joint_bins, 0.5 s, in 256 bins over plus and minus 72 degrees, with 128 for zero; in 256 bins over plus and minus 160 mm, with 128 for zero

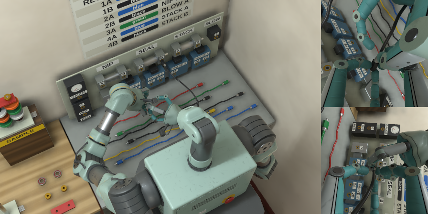R joints -5 19 -26 116 19 -21 33, 483 -64 193, 85 52 -10, 30 -33 90, 29, tips 0 -23 133, 19 11 132, -19 12 132. L joints 44 12 -50 99 78 -104 86, 514 -46 181, 23 -44 -87, -96 5 -28, 14, tips 0 17 132, 15 -7 132, -11 -5 132. Torso joints 510. Base. Camera -372 326 1761, 45 -23 -86, -47 -88 -1

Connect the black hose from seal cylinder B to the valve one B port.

130 127 127 126 128 128 128 53 128 128 128 128 128 128 128 128 128 128 128 128 128 128 128 128 0 128 128 128 127 128 127 130 129 126 128 128 128 128
